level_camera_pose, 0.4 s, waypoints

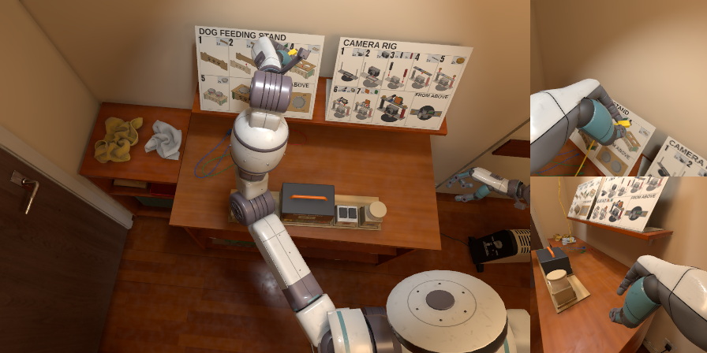R 733 1213 437, -50 86 -12, -47 -15 87, 19, tips 21 31 153, 22 85 155, 9 55 93. L 66 734 656, 53 66 53, 68 4 -73, 0, tips 22 -44 153, 24 -72 155, 9 -56 79. Base. Camera 2181, 1 93 38, 100 -1 0
R683803359450586488453485587019t500500500i500500500m500500500 L517684414553566553568504427000t500500500i500500500m500500500 B500500500

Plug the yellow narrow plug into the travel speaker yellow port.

Rt500499500m500500499 L517684414553566553568505427001t504476491i504524491m500501501
